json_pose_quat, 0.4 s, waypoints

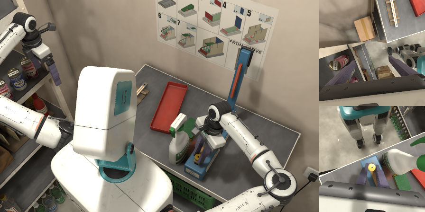R 387 -54 110, -24 9 -97, 37 93 -1, 26. L 206 589 272, 0 0 -100, 0 -100 0, 128. Camera -146 -395 1253, 43 43 -79, 67 -74 -4
{"right": {"position": [0.387, -0.054, 0.110], "rotation": [0.126, -0.189, -0.974, -0.021], "gripper": 0.026}, "left": {"position": [0.206, 0.589, 0.272], "rotation": [0.000, -1.000, 0.000, 0.000], "gripper": 0.128}}

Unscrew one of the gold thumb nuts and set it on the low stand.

{"right": {"position": [0.389, -0.057, 0.132], "rotation": [0.124, -0.188, -0.974, -0.023], "gripper": 0.016}, "left": {"rotation": [0.000, -1.000, -0.001, 0.000]}}
